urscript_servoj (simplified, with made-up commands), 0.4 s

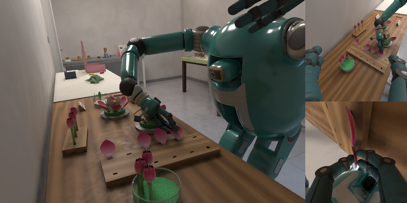R joints 98 52 -96 96 -33 50 -68, 381 7 834, -46 64 -61, -4 -70 -71, 1, tips 0 -10 145, 12 8 147, -12 9 147. L joints 34 69 47 119 -66 93 -106, 392 315 1175, 51 -70 -50, -84 -52 -13, 126, tips 0 75 145, 12 -74 147, -12 -74 147. Torso joints 428. Base. Camera 716 597 1159, -38 -87 -31, -91 42 -6
right: servoj([1.7039, 0.9027, -1.6703, 1.6824, -0.5823, 0.8756, -1.1952])
right: rq_move(253)
right: set_thumb([0.000, -0.010, 0.145])
right: set_index([0.012, 0.008, 0.147])
right: set_middle([-0.012, 0.009, 0.147])
left: servoj([0.6000, 1.2085, 0.8173, 2.0804, -1.1510, 1.6227, -1.8555])
left: rq_move(0)
left: set_thumb([0.000, 0.075, 0.145])
left: set_index([0.012, -0.074, 0.147])
left: set_middle([-0.012, -0.074, 0.147])
set_torso([0.428])
set_base([0.000, 0.000, 0.0000])

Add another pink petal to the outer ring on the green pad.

right: servoj([1.7157, 0.9125, -1.6657, 1.6943, -0.5801, 0.8801, -1.1832])
right: rq_move(255)
right: set_thumb([0.000, -0.004, 0.143])
right: set_index([0.012, 0.003, 0.144])
right: set_middle([-0.012, 0.005, 0.145])
set_base([0.000, 0.000, -0.0001])
